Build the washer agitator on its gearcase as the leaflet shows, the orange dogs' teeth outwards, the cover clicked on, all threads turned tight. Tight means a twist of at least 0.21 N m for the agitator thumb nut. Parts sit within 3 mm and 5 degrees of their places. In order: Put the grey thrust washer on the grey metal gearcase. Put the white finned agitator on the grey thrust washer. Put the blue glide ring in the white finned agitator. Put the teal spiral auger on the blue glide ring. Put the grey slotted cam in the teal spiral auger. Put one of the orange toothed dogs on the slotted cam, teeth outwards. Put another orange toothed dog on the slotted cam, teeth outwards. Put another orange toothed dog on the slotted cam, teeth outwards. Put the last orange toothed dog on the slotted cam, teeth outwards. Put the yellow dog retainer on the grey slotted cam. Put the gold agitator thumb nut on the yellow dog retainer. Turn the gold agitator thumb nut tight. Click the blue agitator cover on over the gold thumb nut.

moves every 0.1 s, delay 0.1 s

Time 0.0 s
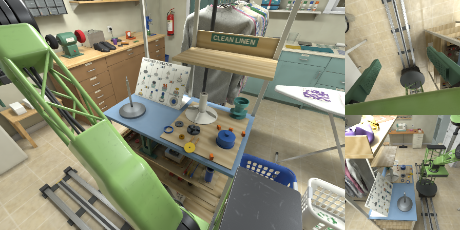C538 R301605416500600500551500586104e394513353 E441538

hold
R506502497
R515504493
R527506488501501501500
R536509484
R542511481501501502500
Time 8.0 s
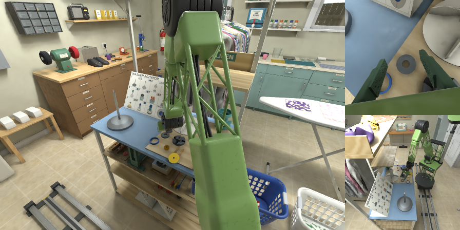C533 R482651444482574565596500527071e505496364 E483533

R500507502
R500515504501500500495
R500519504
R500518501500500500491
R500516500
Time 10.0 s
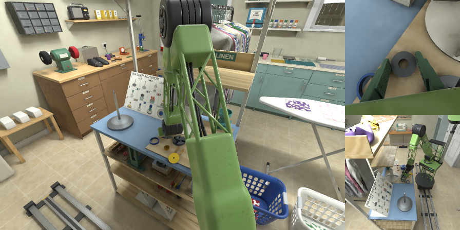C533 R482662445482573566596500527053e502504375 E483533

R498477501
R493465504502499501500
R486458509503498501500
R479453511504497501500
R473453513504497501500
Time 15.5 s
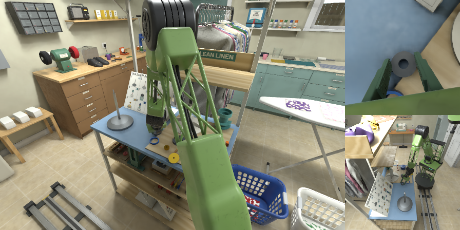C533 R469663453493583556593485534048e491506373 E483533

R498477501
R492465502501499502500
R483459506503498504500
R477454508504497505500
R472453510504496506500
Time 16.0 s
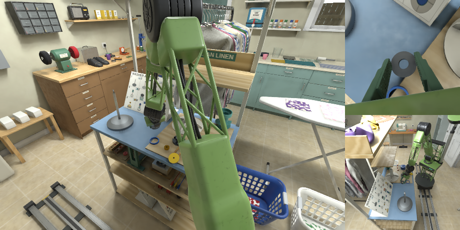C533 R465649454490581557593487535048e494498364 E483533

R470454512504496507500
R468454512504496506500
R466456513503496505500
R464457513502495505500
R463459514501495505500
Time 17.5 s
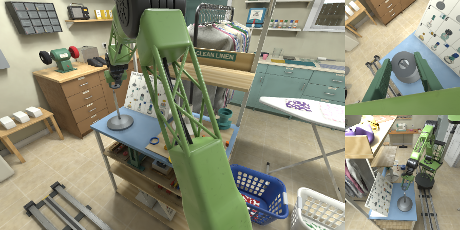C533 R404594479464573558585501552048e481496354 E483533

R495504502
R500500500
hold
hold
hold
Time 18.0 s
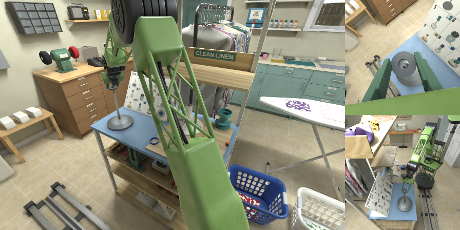C533 R400596481464573558585500553048e478499356 E483533

R500510500
R499520500
R499521500
R500515499
R500509500
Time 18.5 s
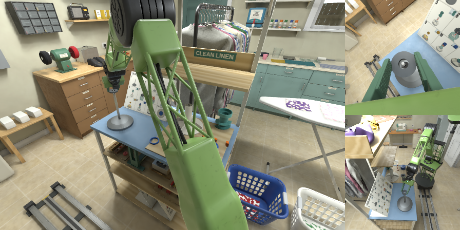C533 R400603481464573558585500553048e476501359 E483533

R500506500
hold
hold
hold
R500510500
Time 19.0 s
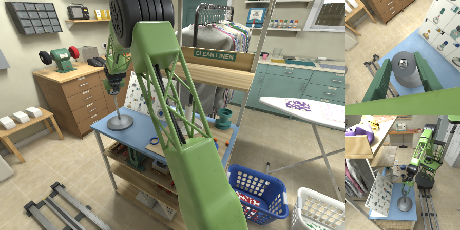C533 R400606481464573558585500553048e476501359 E483533

R500521500
R500530501
R500533500
R500537499
R500538500
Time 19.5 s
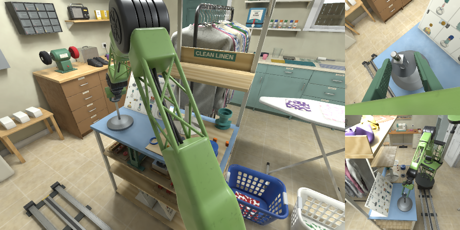C533 R400620481464573558585500553048e473505364 E483533

R501537500
R500538500
R500537499
R500537499
R500534500
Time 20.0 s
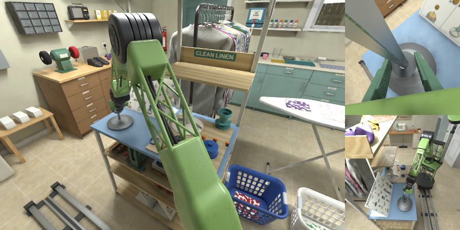C533 R400642481464573558585500553048e467516374 E483533

R500532499
R500523499
R500515500
R500507500
R500503500
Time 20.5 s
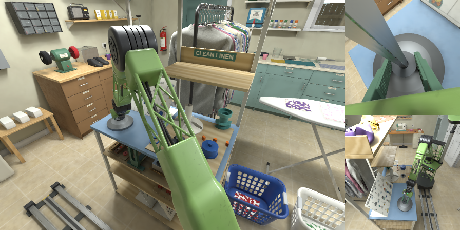C533 R400654481464573558585500553048e464521378 E483533

hold
hold
R500500500
hold
R500500500500500500514
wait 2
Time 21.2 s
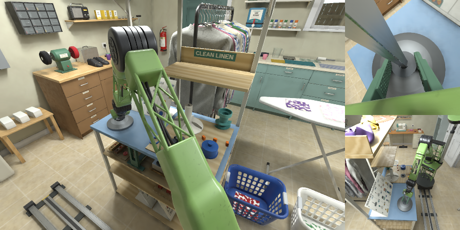C533 R400654481464573558585500553051e464522378 E483533

hold
R501499499
R505495492
R510489485
R517484481
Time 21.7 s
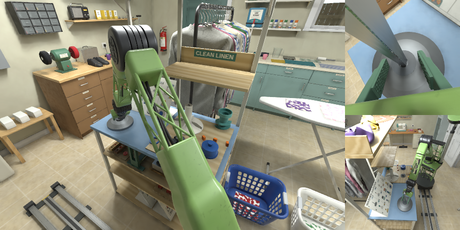C533 R401653479464573558585500553062e465521377 E483533

R524484480500500500503
R536484482502502501503
R545484485503503502500
R550485488503504502500
R552485491504504501500
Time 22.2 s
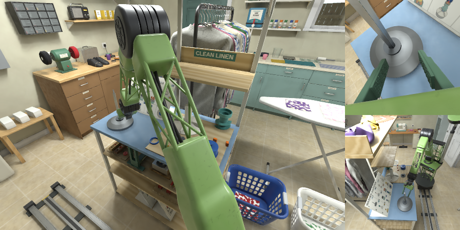C533 R417645469464571561586500551065e475508369 E483533

R553485493504504501500
R553484494504504501503
R553483496504504502500
R553482498505505502500
R553482501506506502500
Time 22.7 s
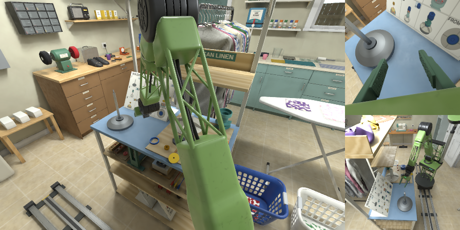C533 R446636465467564569590499545068e493498363 E483533

R552481502506506502503
R553481504506505502500
R553480505506505502500
R552480507506506503500
R552480507506506503503
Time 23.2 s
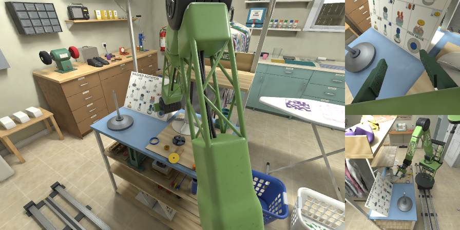C533 R476625467472555579594498535071e509492358 E483533

R553480508506506502500
R553479507506506502500
R552481506506505502500
R551483505504504502500
R543485504
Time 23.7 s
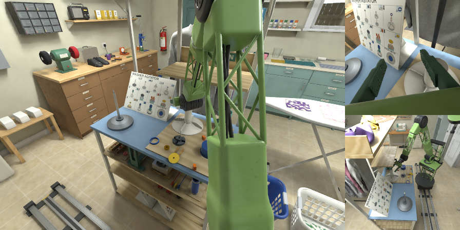C533 R505614470478544587597500525074e525488354 E483533

R533488502
R519495500
R507499500
R501500500
hold
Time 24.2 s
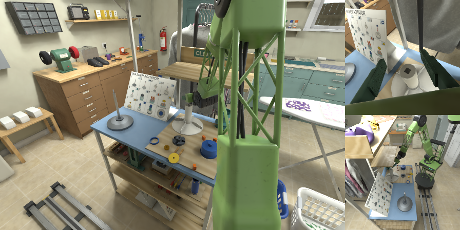C533 R520609471479543588597500523074e533486351 E483533

hold
hold
R499508503
R499517505
R498525508
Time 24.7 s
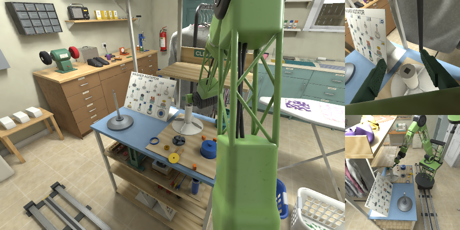C533 R520611472479543588597500523074e533486352 E483533

R498526508
R498528508
R499526506501500500494
R499522503
R500519501500500500490
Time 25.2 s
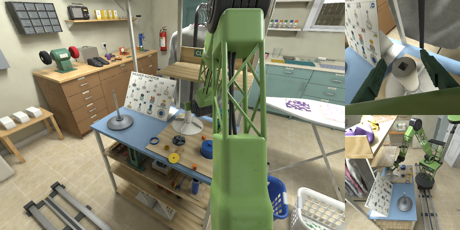C533 R519625475479542588597500523071e532495366 E483533

R500516500
R500514500
R500509500
hold
hold
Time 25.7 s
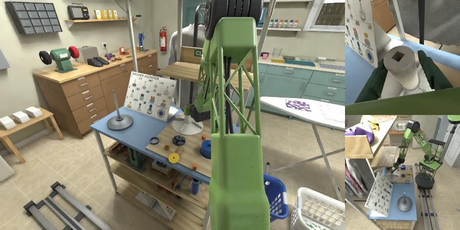C533 R519632476479542588597500523064e532500373 E483533

R500500501500500500460
R500500500500500500460
R500500500500500500460
R500500500500500500460
R500500500500500500490
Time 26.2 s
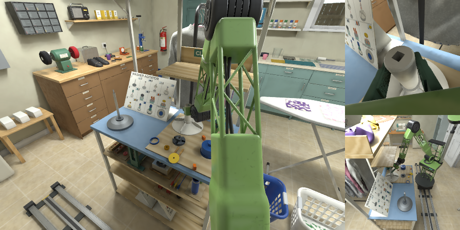C533 R519632476479542588597500523048e532500373 E483533

R500500500500500500490
R500500500500500500490
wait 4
R499489500
R496478498
R484470492500498500500
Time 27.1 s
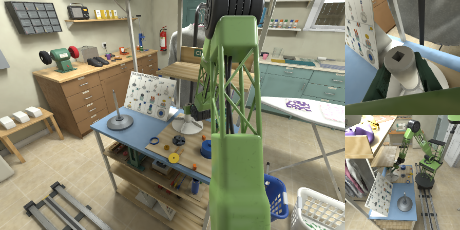C533 R519630476479542588597500523047e532499372 E483533

R472468487500496500500
R464466485501495500500
R462466485501494500500
R460468488500493500500
R459467489500493500500
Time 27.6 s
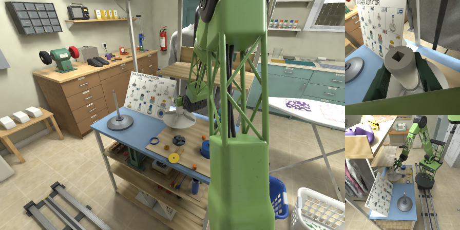C533 R502612469472542586595500531047e526488355 E483533

R459467492501493500500
R459468494501493500500
R458468496500492500500
R457468497500491500500
R457469500501490501500
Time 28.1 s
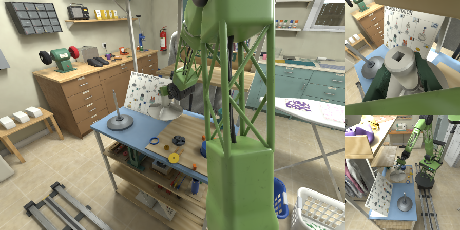C533 R478594465460543581590500544047e519481340 E483533

R456470503501489500500
R456470505500489500500
R456470507500490500500
R457471510501491500500
R457472511501490501500
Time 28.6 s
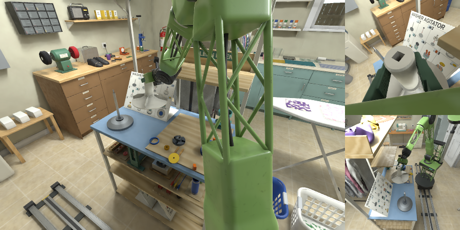C533 R454578468445543572580500561047e514479335 E483533

R456474512500490501500
R455476512500489500500
R453478511501488500500
R453482512501488500500
R451487512501491500500
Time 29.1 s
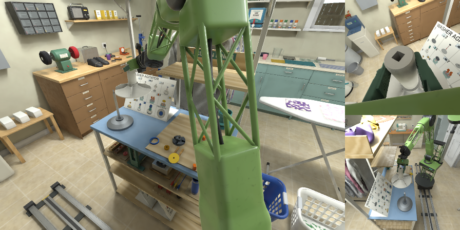C533 R428565474431542559565500576047e507482340 E483533

R451491512500494501500
R451498511500495501500
R453505511500495500500
R461510508500496500500
R471511505501497501500
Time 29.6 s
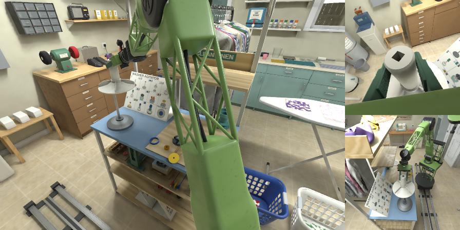C533 R402564480425543551556500583047e495490351 E483533

R485507502
R494504501500499500500
hold
hold
hold
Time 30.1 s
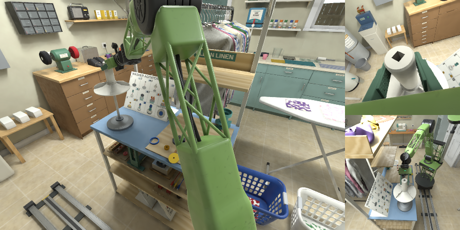C533 R396567481424542549554500584047e491494355 E483533

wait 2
R501501499
R501503499
R500504500
R500505500
R500505500
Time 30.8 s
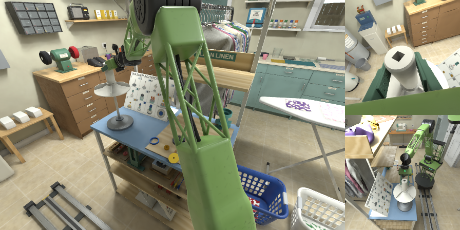C533 R396569481424542549554500584047e490494355 E483533

R500504500
R500505499
R500505499
R500505500
R500505500
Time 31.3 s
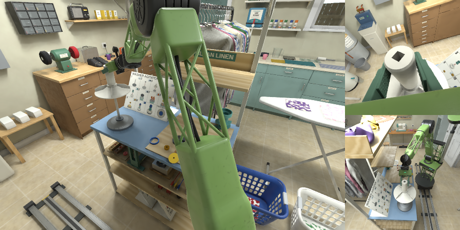C533 R396572481424542549554500584047e490495356 E483533

R501505500
R501505499
R500505500
R500504500
R500504500
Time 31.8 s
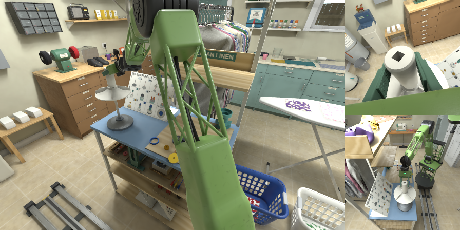C533 R396575481424542549554500584047e489496358 E483533

hold
hold
hold
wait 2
R501511499
R501524499
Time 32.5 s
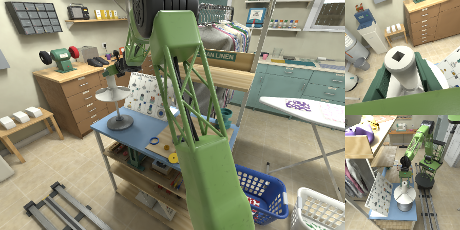C533 R396576481424542549554500584047e489496358 E483533

R499535500
R500539500
R500542500
R500542500
R500542499
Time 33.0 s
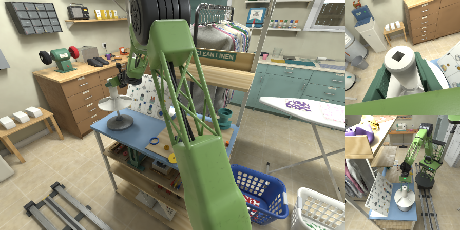C533 R396595481424542549554500584047e486502365 E483533

R500541499
R500540500
R500537500
R500528499
R500517499
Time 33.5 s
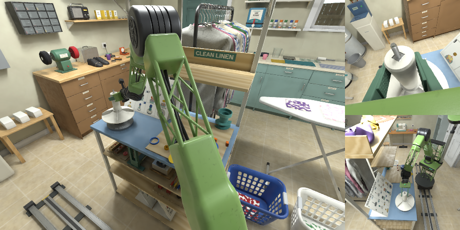C533 R396617481424542549554500584047e481511375 E483533

R500509499
R500504500
hold
hold
R500500500500500500520
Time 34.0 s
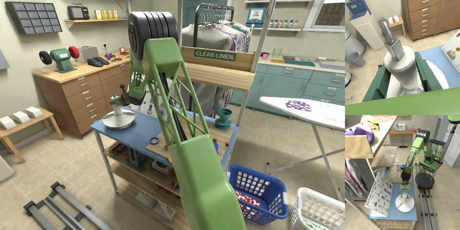C533 R396623481424542549554500584047e480513377 E483533

hold
hold
hold
hold
hold
R504498497
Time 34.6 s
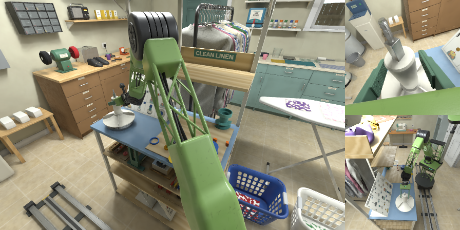C533 R396623481424542549554500584067e480513377 E483533

R512494492
R520491487
R524492485
R530497483499502500500
R537502481498504499500
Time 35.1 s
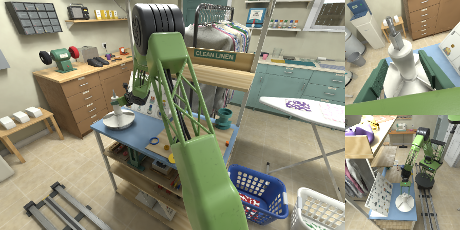C533 R404620476424542549554500584067e485508374 E483533

R542510479497507497503
R545517478497510497500
R545521476496511496500
R544522474495512496500
R543524471494513495500
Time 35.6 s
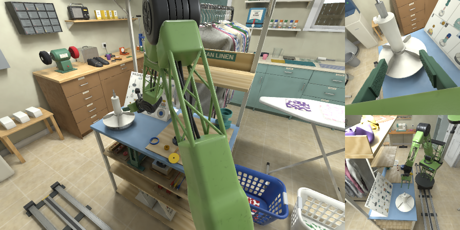C533 R427626464434548558566502575070e493500367 E483533

R541526470494515495500
R539526468494516495503
R538527466494516494500
R537527465494515494500
R535526464494514495500
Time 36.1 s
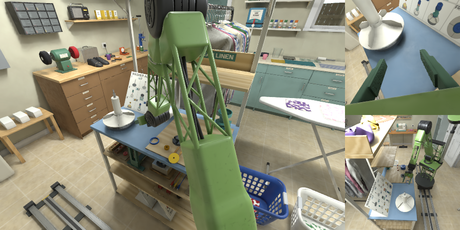C533 R449639447456559568584502554073e495496361 E483533

R532523467495511496500
R527517473497507498500
R519511483499504499500
R509506492
hold
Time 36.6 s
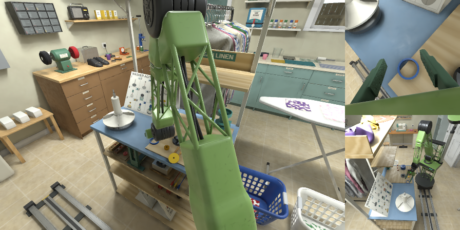C533 R465650431471565570592501538073e494496361 E483533

hold
R500500500
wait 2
R500508502
R499515503500500500497
R499519503
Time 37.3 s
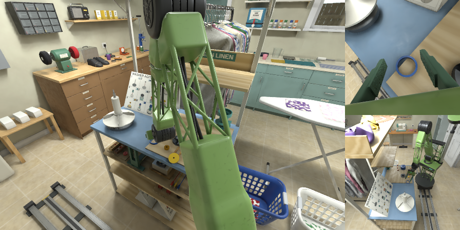C533 R466651431471565570592500538073e494498363 E483533

R500518501500500500493
R500517500
R500514500
R500507500
R500503500
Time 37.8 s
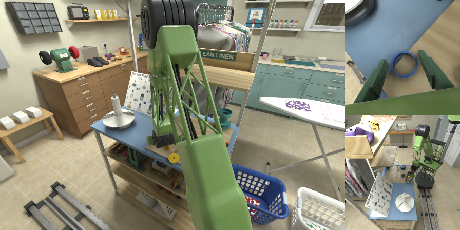C533 R466661432471566570592500538066e490505372 E483533

hold
R500500500500500500460
R500500500500500500460
R500500500500500500460
R500500500500500500460
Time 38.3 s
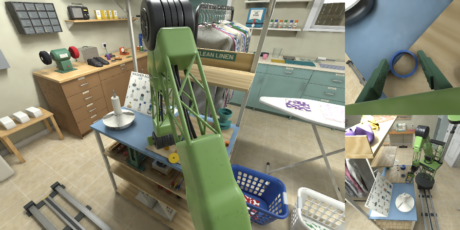C533 R466662432471565570592500538058e490506373 E483533

R500500500500500500490
R500500500500500500490
R500500500500500500490
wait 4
R500490500
R498478501
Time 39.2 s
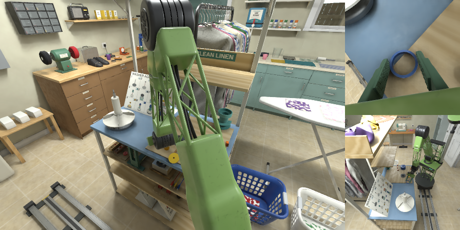C533 R466661432471566570592500538057e490506372 E483533

R493468504
R486463509500499500500
R481459512
R477457515500499500500
R474458517500498500500
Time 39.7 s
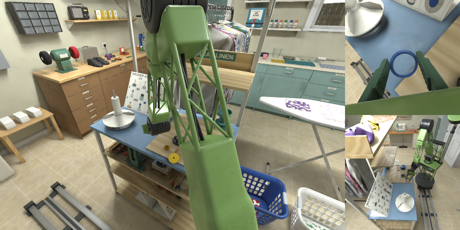C533 R459642436470565570592500539057e494494356 E483533

R474458517
R475459518500498501500
R473460519
R473461520501498500500
R472461520501497500500
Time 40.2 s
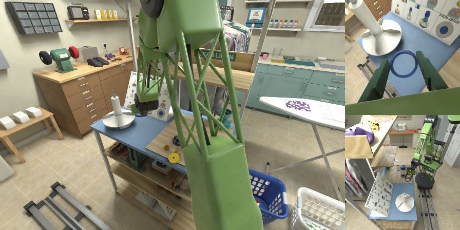C533 R444619446468565568591501542057e496485342 E483533

R472461521500497500500
R472463521500497500500
R471464522500497500500
R473466522501498501500
R481477515501498501500
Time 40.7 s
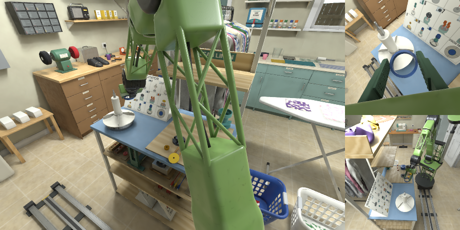C533 R429598458464566566588501547057e495484337 E483533

R490490507
R494495503
R494495503
R494495503500499500500
R495496503
